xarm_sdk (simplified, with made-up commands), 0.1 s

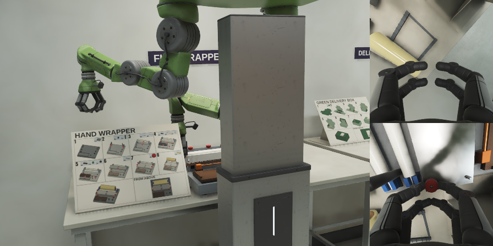R 353 135 110, 0 0 -100, -98 20 0, 20, tips 19 -17 146, 18 18 146, -18 5 141, -18 -6 141. L 497 493 311, 0 0 -100, -57 82 0, 14, tips 18 15 131, 18 -15 131, -18 -15 130, -18 15 131. Base. Camera -934 522 462, 94 -31 -15, -32 -95 -4
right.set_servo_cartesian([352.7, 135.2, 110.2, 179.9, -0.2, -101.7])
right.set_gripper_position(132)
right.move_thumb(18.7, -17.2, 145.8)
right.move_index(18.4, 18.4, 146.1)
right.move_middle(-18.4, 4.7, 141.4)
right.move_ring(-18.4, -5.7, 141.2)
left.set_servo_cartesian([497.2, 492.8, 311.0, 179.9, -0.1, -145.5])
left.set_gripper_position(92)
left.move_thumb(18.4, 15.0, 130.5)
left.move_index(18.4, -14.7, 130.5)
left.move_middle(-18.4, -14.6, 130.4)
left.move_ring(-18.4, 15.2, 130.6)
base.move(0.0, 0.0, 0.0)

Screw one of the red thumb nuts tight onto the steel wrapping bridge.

right.set_servo_cartesian([360.7, 132.2, 110.5, 179.8, -0.3, -128.7])
right.set_gripper_position(32)
right.move_thumb(18.7, 4.6, 134.9)
right.move_index(18.4, -13.0, 129.9)
right.move_middle(-18.4, -12.2, 132.1)
right.move_ring(-18.4, 11.2, 132.0)
left.set_servo_cartesian([497.4, 492.8, 310.9, 179.9, -0.1, -145.5])
left.move_thumb(18.4, 15.3, 130.5)
left.move_index(18.4, -14.5, 130.4)
left.move_middle(-18.4, -14.7, 130.3)
left.move_ring(-18.4, 15.3, 130.5)
base.move(0.1, 0.0, 0.0)
